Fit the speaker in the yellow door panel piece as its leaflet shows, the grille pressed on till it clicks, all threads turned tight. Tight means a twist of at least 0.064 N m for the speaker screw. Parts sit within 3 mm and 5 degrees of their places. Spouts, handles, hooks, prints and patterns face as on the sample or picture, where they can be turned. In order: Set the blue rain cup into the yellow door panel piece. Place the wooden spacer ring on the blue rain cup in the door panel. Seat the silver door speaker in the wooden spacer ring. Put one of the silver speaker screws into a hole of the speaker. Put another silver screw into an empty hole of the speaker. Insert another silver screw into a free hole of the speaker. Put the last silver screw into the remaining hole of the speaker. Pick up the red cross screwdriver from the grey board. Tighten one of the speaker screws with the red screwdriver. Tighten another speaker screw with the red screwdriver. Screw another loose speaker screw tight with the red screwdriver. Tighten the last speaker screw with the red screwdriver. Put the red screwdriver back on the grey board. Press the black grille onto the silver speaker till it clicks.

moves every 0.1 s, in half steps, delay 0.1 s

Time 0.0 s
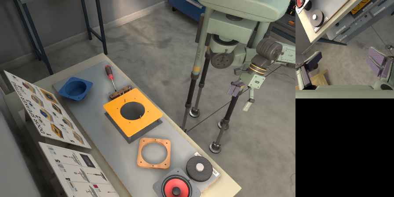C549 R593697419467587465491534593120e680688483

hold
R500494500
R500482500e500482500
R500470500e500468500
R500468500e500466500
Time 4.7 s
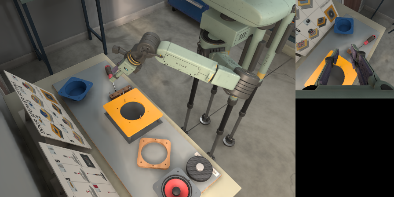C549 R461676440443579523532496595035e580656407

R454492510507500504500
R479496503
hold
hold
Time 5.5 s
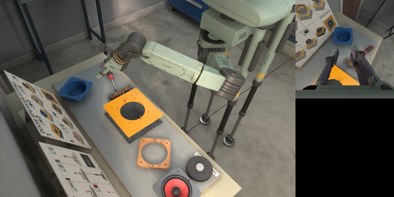C549 R449675443440575527532491594035e570657407

R432534499502498507500
R416542501502498507500
R409546500502498507500
R404550501501500508500
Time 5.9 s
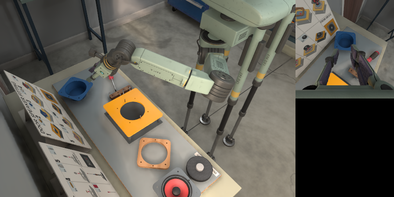C549 R436681443437573528532491594035e560660407

R402552500502498510500
R405548499502498510500
R408548499502498510500
R422554501502498507500
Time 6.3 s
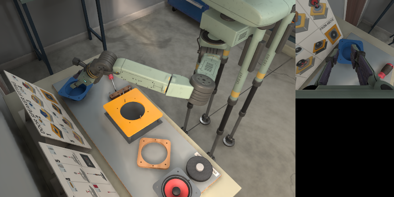C549 R416692444433569529532491594035e544667409

R443554501500498506500
R466546499
R486534498
R498518499
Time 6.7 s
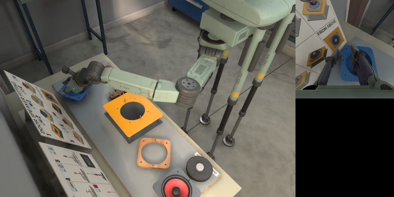C549 R403702444431566530532491594035e534674412

hold
hold
hold
R501510498
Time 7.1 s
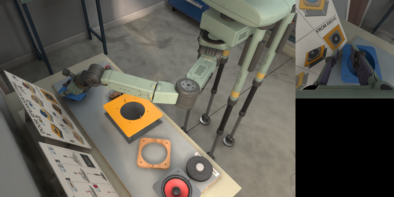C549 R403704444431566529532492594035e534675412

R504520498
R506528500
R504528501
R503526500
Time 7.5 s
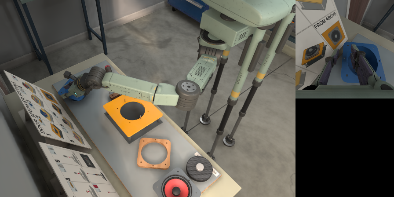C549 R404709444431566529532492594035e535677411

R501520498
hold
hold
R500500500
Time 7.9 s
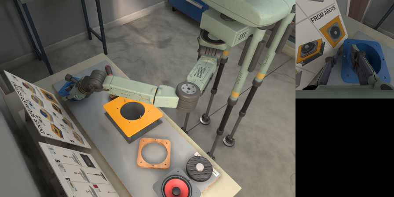C549 R404712444431566529532492594035e536679410

R500500500500500500475
hold
hold
hold
hold
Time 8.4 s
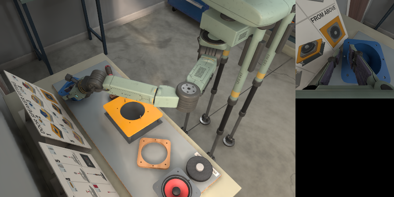C549 R404712444431566529532492594020e536679410

hold
hold
hold
R500500500500500500496
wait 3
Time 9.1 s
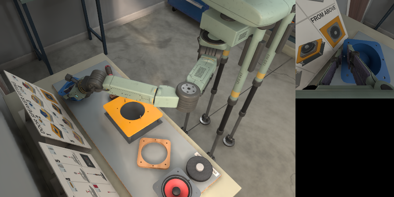C549 R404712444431566529532492594013e536679410

R500496500
R500490500
R500478500
R500466500
R500464500
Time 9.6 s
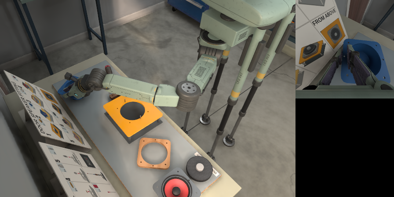C549 R404709444430566529532492594013e536678411

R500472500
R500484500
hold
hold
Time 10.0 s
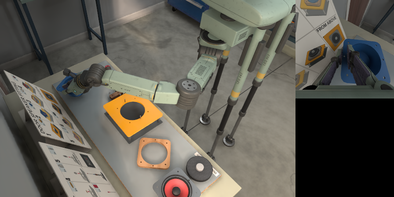C549 R404704444431566529532492594013e535675411

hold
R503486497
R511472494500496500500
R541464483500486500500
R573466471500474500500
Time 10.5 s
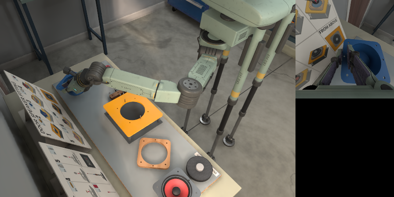C549 R406700443430566528530492595013e536674411

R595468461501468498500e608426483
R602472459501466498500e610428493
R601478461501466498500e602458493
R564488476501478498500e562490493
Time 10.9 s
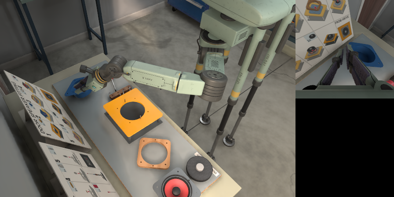C549 R425694435425565511507492599008e556660408

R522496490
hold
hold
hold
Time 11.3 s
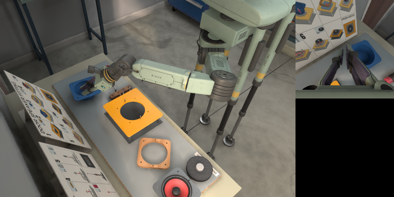C549 R430693433425566506500491600008e564659407

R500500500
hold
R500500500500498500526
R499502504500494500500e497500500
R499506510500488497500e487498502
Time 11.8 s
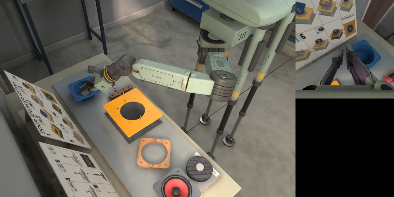C549 R431693432425566506500491600009e564658407

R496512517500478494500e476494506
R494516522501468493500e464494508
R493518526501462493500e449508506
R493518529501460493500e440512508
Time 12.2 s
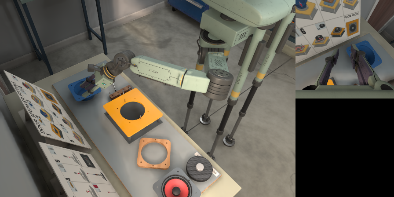C549 R430695436427568495485491599034e560658408

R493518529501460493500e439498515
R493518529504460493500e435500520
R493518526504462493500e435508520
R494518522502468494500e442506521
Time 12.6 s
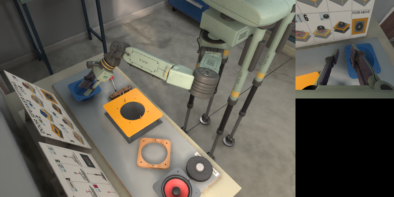C549 R429699442435572476457491590034e547659411

R497520516501478496500
R501518508500488497500
R502514501
hold
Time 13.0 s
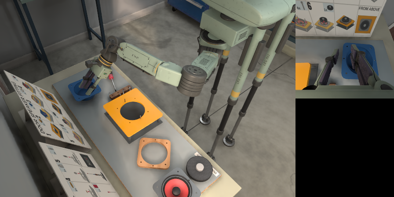C549 R428703445442574466442492581034e538660414

hold
hold
R499512502
R499524502502500501500
R499530502
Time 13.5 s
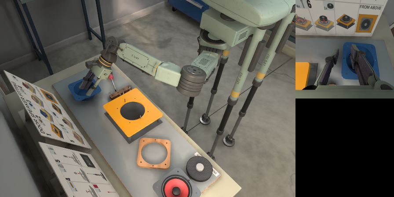C549 R428704445442574466442492581034e538660414

R500532500
R500528503
R500522503
R500512500
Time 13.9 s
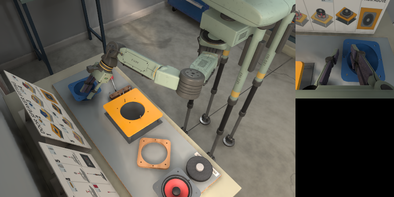C549 R428710445442574467442491581034e537663413

hold
hold
R500500500500500500475
hold
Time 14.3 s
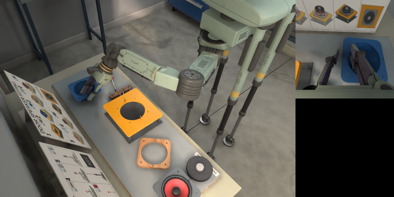C549 R428712445442574467442491581034e537664413

hold
hold
hold
hold
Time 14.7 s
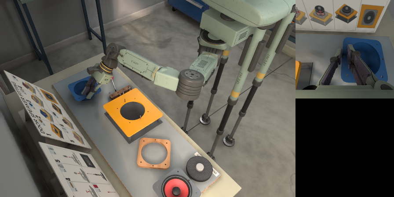C549 R428712445442574467442491581014e537664413

hold
hold
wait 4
R500498500
R500492500
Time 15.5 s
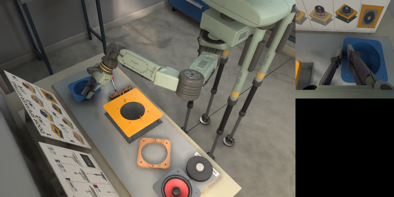C549 R428712445442574467442491581013e537664413

R500484500
R500472500
R501466498
R500468500
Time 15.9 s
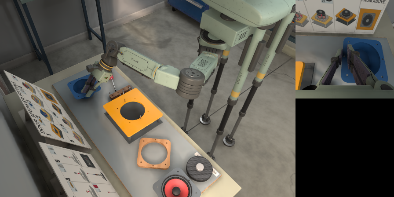C549 R428708445442574467442491581013e537663413

R500478500
R500488500
R500496500
hold
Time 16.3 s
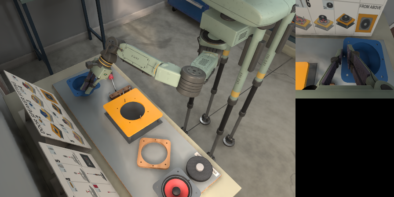C549 R428704445442574467442491581013e538661414

hold
R501486498
R507472495
R529460482500498500500
R555456468
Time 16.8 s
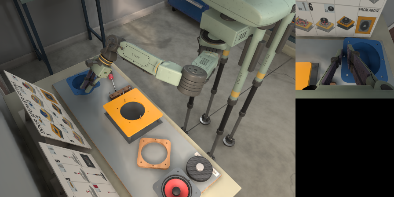C549 R429700445442574467442491581013e539659414

R578458454500496500500e576512468
R589466447e587524464
R593470443501496498500e596520469
R594470444501496498500
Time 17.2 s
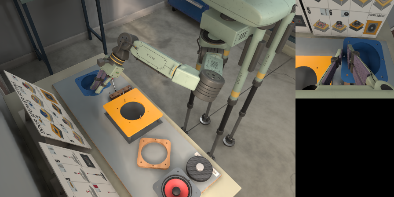C549 R445692435442574466441491580013e553660408

R593470446501496498500
R594472444501496498500
R594472444501496498500
R594472444500496500500
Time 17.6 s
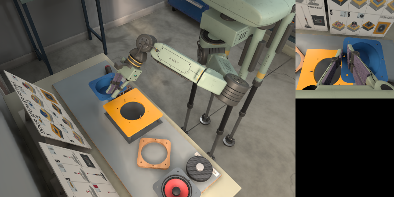C549 R464686423443574465438490578013e574662405

R591472444500496500500
R590476446501496498500e599508517
R574498455501496498500e583512517
R555522468
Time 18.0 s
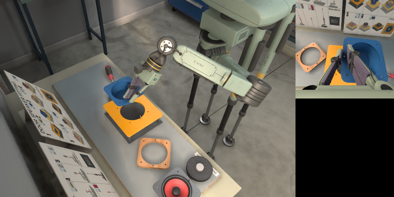C549 R483681412444575463437490577013e596665406

R533548481
R514558491
R501562498
R500562500
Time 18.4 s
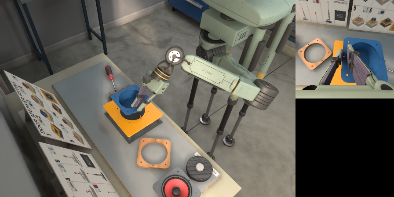C549 R489690408445575463436490576013e605671408

R502552501
R502538501
R500520500
hold
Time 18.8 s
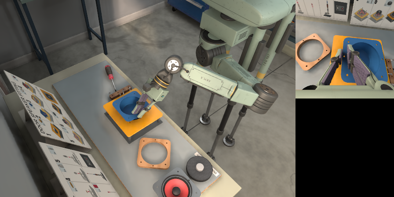C549 R489700408445575463436491576013e607677407

hold
hold
R502500501
R504502501500498500500
R504506501
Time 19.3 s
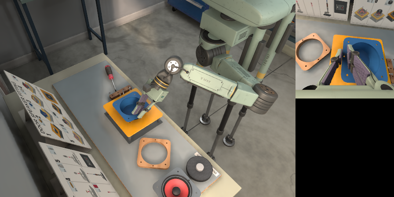C549 R489701408445575463436490576013e607677407

R503510500
R500512500
R500510500
R500510500
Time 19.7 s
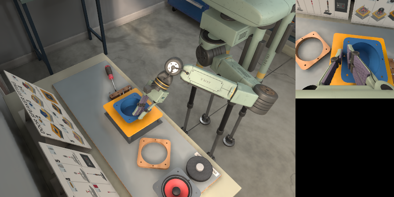C549 R489703408445575462435491576013e608678407

R500512500
R500512500
R500512500
R500510500
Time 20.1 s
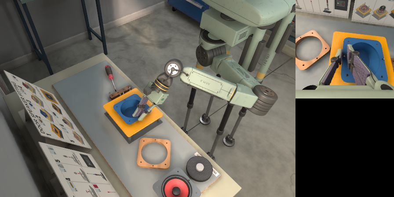C549 R489705408445575462435491576013e608680407

R502510501
R502512501
R500512500
R500512500
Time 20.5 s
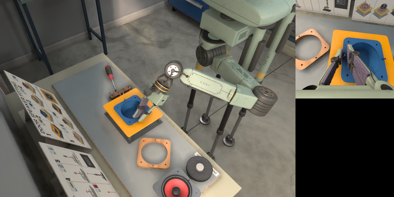C549 R490707408445574462435491576013e608681407

R500500500
hold
hold
hold
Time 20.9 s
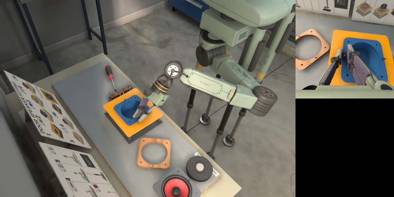C549 R490707408445575462435491576013e608681407

hold
R500500500500500500514
hold
hold
hold
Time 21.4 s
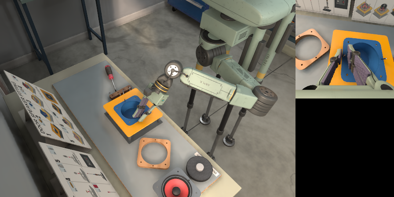C549 R489707409445575462435491576019e608681407

hold
hold
hold
hold
R498490499
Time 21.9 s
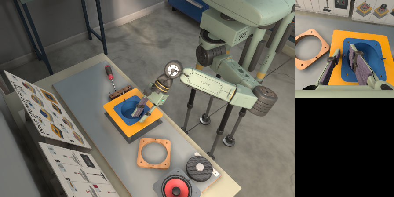C549 R490707409445575462435491576027e608681407

R500474500
R500452500
R501438498500498500506
R502448491500490500500
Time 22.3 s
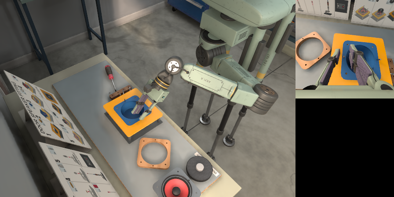C549 R490700408445575462435491575027e608678407

R504468483500478500500
R504488477500470497500
R507500471500464497500
R508508470500460497500
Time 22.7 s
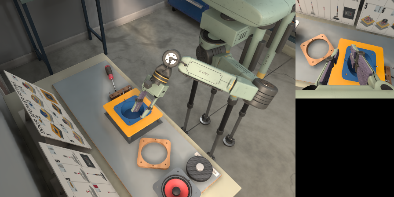C549 R490694405453575454424491564033e604670407

R508510470500460497500
R508508470500462497500
R508508470501460498500
R508508470501460498500
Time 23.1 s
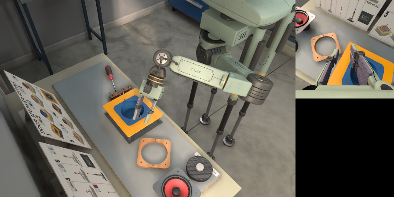C549 R492696398469576443408492539033e598663407

R508506473500462497500
R509506471501462496500
R509508471503462497500
R508508470501460498500
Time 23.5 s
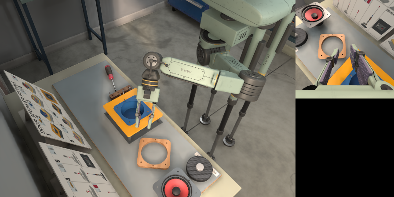C549 R494697392487577438401494512033e590659407

R508508473501460498500
R508508473501462498500
R508508473501462498500
R507508471501462498500
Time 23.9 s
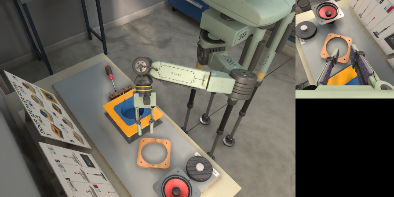C549 R495699386506578438401494484033e582657407

R508508473501462498500
R508508473501460498500
R508508473503460500500e464480508
R508508473503462500500e468478509
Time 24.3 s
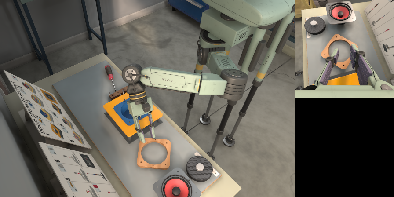C549 R497701380524579443410496457033e574657406

R508504473501462498500
R508506473501462498500
R508508473503462500500e465500504
R508508473502462501500e467490508
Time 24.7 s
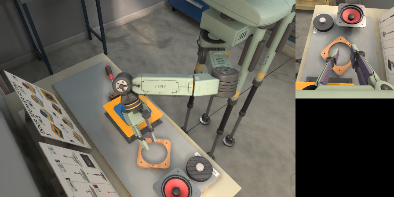C549 R498702374539580454425497433033e566655408

R508506473502462501500e464498505
R507508474502462501500e466508502
R507510471502460501500e463510502
R507508471502460501500e464502508
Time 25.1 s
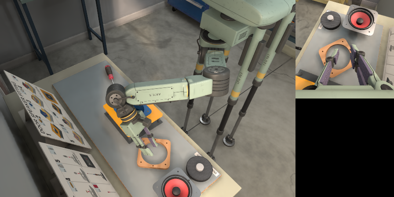C549 R500704369549581468447498415033e559655409

R507506474502462501500e460498510
R507506474502462501500e458500511
R507508474502462501500e455504512
R505522476502466501500e461514508
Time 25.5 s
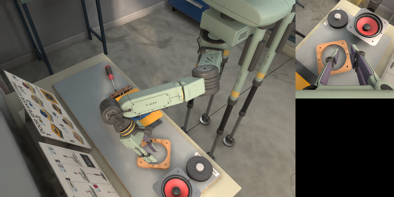C549 R501705363556582484473500404033e550655411

R504532480500474500500e468522504
R502538489500484500500
R501534496
R500520500
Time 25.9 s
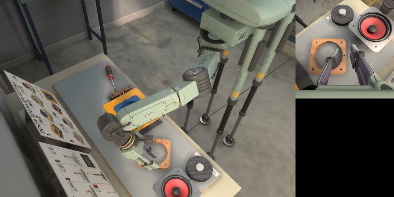C549 R502712360557582495490500400033e543659412

R501506498
hold
R500500500
hold
R499504502
R500508500
